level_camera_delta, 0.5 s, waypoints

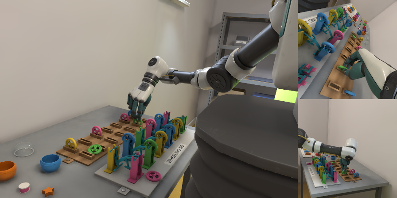R -11 308 854, -12 99 6, -45 0 -89, 3, tips 15 36 124, 24 53 125, 6 54 125, -10 40 64, -21 39 58. Base. Camera 359, 3 26 96, 100 -10 0

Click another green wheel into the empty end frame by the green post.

R502465500500500500497t502518493i498490496m500492496r500500494l501501496 B500500500
